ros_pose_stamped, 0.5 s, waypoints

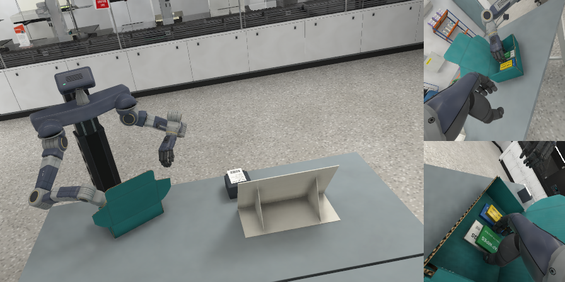R 531 -75 829, 19 3 -98, 0 100 4, 58, tips 15 10 125, 21 82 126, 4 82 125, -13 83 122, -27 85 110. L 458 235 965, 16 -2 -99, -43 90 -9, 43, tips 16 -20 124, 21 -77 126, 4 -79 125, -13 -80 122, -27 -82 109. Base. Camera 1915 -316 1932, -76 43 -50, 55 82 -14
right_pose: {position: {x: 0.5312, y: -0.0745, z: 0.8292}, orientation: {x: 0.004, y: 0.995, z: 0.018, w: 0.095}}
right_gripper: {position: 0.0575}
right_thumb: {thumb_x: 0.0153, thumb_y: 0.0098, thumb_z: 0.1246}
right_index: {index_x: 0.0209, index_y: 0.0823, index_z: 0.1256}
right_middle: {middle_x: 0.0039, middle_y: 0.0824, middle_z: 0.1253}
right_ring: {ring_x: -0.0128, ring_y: 0.0830, ring_z: 0.1217}
right_little: {little_x: -0.0274, little_y: 0.0846, little_z: 0.1095}
left_pose: {position: {x: 0.4577, y: 0.2351, z: 0.9653}, orientation: {x: -0.223, y: 0.971, z: -0.028, w: 0.077}}
left_gripper: {position: 0.0432}
left_thumb: {thumb_x: 0.0156, thumb_y: -0.0198, thumb_z: 0.1242}
left_index: {index_x: 0.0206, index_y: -0.0768, index_z: 0.1255}
left_middle: {middle_x: 0.0040, middle_y: -0.0792, middle_z: 0.1253}
left_ring: {ring_x: -0.0126, ring_y: -0.0802, ring_z: 0.1218}
left_little: {little_x: -0.0272, little_y: -0.0824, little_z: 0.1095}
base: {forward: 0.0000, left: 0.0000, turn_left: 0.000}

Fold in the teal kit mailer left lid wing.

right_pose: {position: {x: 0.5314, y: -0.0753, z: 0.8348}, orientation: {x: 0.004, y: 0.995, z: 0.018, w: 0.095}}
right_gripper: {position: 0.0570}
right_thumb: {thumb_x: 0.0154, thumb_y: 0.0106, thumb_z: 0.1246}
right_index: {index_x: 0.0209, index_y: 0.0825, index_z: 0.1256}
right_middle: {middle_x: 0.0040, middle_y: 0.0825, middle_z: 0.1253}
right_ring: {ring_x: -0.0128, ring_y: 0.0833, ring_z: 0.1217}
right_little: {little_x: -0.0273, little_y: 0.0855, little_z: 0.1095}
left_pose: {position: {x: 0.4728, y: 0.2339, z: 0.9718}, orientation: {x: -0.272, y: 0.960, z: -0.059, w: 0.042}}
left_gripper: {position: 0.0503}
left_thumb: {thumb_x: 0.0153, thumb_y: -0.0141, thumb_z: 0.1245}
left_index: {index_x: 0.0216, index_y: -0.0792, index_z: 0.1255}
left_middle: {middle_x: 0.0040, middle_y: -0.0803, middle_z: 0.1253}
left_ring: {ring_x: -0.0126, ring_y: -0.0804, ring_z: 0.1217}
left_little: {little_x: -0.0272, little_y: -0.0820, little_z: 0.1094}
base: {forward: -0.0002, left: 0.0000, turn_left: 0.000}
